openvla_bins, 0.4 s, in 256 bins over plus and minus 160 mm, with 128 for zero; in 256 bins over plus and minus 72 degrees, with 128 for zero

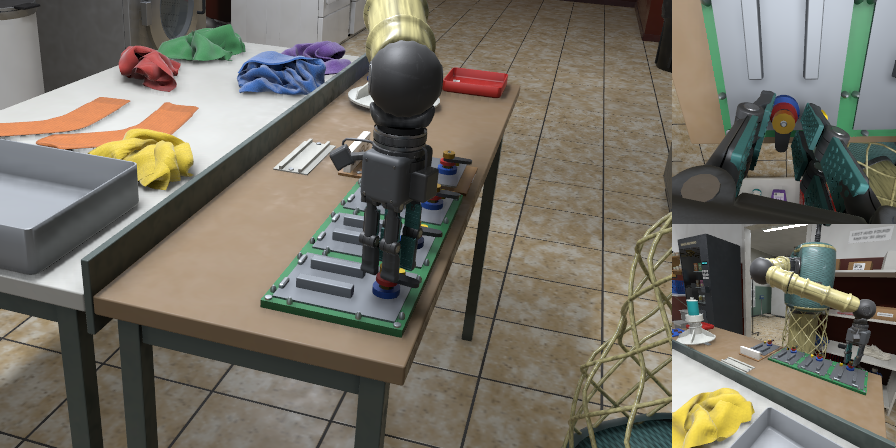R 68 43 982, -5 90 42, 57 -32 75, 29. Camera 515, 5 -90 -42

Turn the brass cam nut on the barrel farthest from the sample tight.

128 128 128 132 56 94 66
